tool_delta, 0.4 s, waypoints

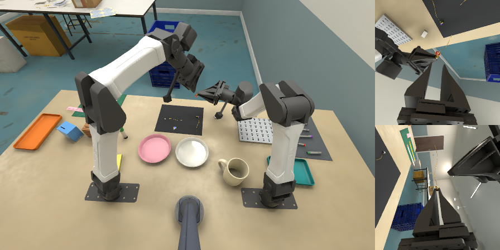R 56 473 538, -92 -12 37, 6 -98 -17, 6. L 15 428 516, 46 81 36, -69 7 72, 26. Camera 638, 0 80 61, 100 0 0

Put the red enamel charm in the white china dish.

R500500500500500500497 L510500498493524544500
